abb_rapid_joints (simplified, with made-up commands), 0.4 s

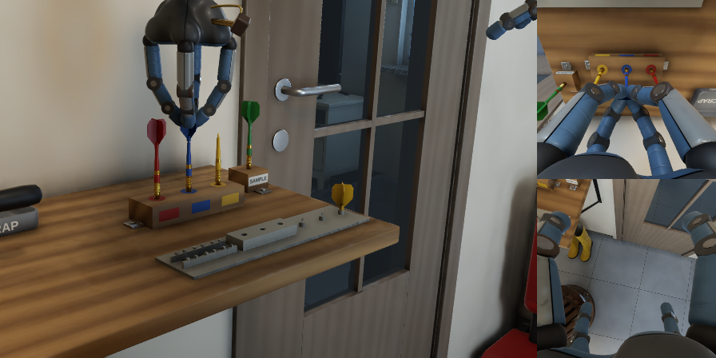R joints 39 -8 -13 117 30 -85 78, 591 -309 250, 56 31 -77, -5 -91 -40, 195, tips 0 -110 179, 109 0 179, 0 109 179, -109 0 179. L joints 25 32 -43 69 21 -92 -10, 740 234 153, 1 0 -100, -91 42 -1, 2, tips 0 11 178, 11 0 178, 0 -11 177, -11 0 178. Torso joints 741. Base. Camera -262 566 363, 87 -41 -28, -41 -91 4
T_ROB_R: MoveAbsJ [38.8,-8.1,-13.3,117.4,29.9,-84.9,78.3], v10, fine, tool0;
T_ROB_R: g_MoveTo 195.4;
T_ROB_R: Set_thumb [0.0,-109.6,178.9];
T_ROB_R: Set_index [109.4,0.0,179.0];
T_ROB_R: Set_middle [0.0,109.4,179.0];
T_ROB_R: Set_ring [-109.4,0.0,179.0];
T_ROB_L: MoveAbsJ [24.6,31.7,-42.5,68.8,20.8,-92.3,-10.2], v10, fine, tool0;
T_ROB_L: g_MoveTo 2.1;
T_ROB_L: Set_thumb [0.0,10.7,177.6];
T_ROB_L: Set_index [10.8,0.1,177.9];
T_ROB_L: Set_middle [0.0,-10.9,177.5];
T_ROB_L: Set_ring [-11.0,0.1,177.9];
Set_torso [741.1];
Set_base [0.0,0.0,0.0];

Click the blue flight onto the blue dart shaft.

T_ROB_R: MoveAbsJ [38.7,-7.9,-13.4,117.2,29.8,-84.9,78.5], v10, fine, tool0;
T_ROB_L: MoveAbsJ [23.9,32.0,-42.5,66.0,21.0,-90.4,-10.5], v30, fine, tool0;
T_ROB_L: g_MoveTo 0.0;
T_ROB_L: Set_thumb [0.0,-6.8,166.5];
T_ROB_L: Set_index [-16.1,0.3,159.0];
T_ROB_L: Set_middle [0.0,15.1,159.4];
T_ROB_L: Set_ring [15.8,0.3,159.2];
Set_base [-0.1,0.1,0.0];
